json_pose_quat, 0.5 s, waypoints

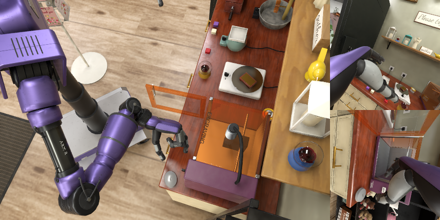R 389 -712 1035, -18 -76 -62, 98 -16 -8, 62, tips 26 21 218, 26 143 219, 11 76 130, -17 70 116, -37 68 105. L 811 50 1248, 14 -92 -36, -95 -2 -32, 168, tips 26 18 216, 37 -182 218, 7 -183 219, -22 -184 213, -49 -181 180. Camera 294 -1059 2464, 11 37 -92, 89 -46 -8
{"right": {"position": [0.389, -0.712, 1.035], "rotation": [0.251, 0.675, 0.597, -0.353], "gripper": 0.062, "thumb": [0.026, 0.021, 0.218], "index": [0.026, 0.143, 0.219], "middle": [0.011, 0.076, 0.130], "ring": [-0.017, 0.070, 0.116], "little": [-0.037, 0.068, 0.105]}, "left": {"position": [0.811, 0.050, 1.248], "rotation": [0.288, 0.523, -0.637, 0.488], "gripper": 0.168, "thumb": [0.026, 0.018, 0.216], "index": [0.037, -0.182, 0.218], "middle": [0.007, -0.183, 0.219], "ring": [-0.022, -0.184, 0.213], "little": [-0.049, -0.181, 0.180]}}

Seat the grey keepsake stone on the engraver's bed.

{"right": {"position": [0.320, -0.779, 0.932], "rotation": [0.300, 0.693, 0.521, -0.398], "gripper": 0.063, "thumb": [0.026, 0.021, 0.217], "ring": [-0.017, 0.070, 0.115]}}
